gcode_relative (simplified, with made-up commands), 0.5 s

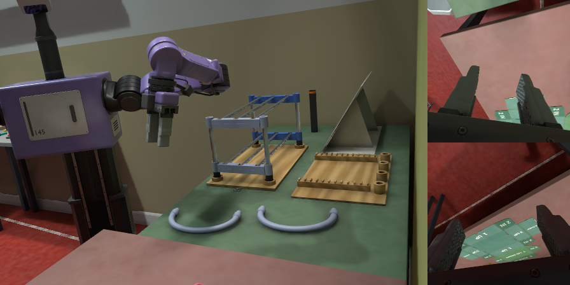R 422 -273 370, 32 22 -92, -56 83 0, 94. L 423 366 312, 11 -23 -97, 82 58 -4, 50. Base. Camera 1339 511 543, -96 -1 -27, 3 99 -12

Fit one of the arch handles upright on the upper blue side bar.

T1 G91 G1 X0.0 Y0.0 Z0.0 A0.0 B0.0 C0.0 S94.0
T2 G91 G1 X-4.4 Y99.4 Z-62.9 A4.2 B3.5 C-15.7 S50.0
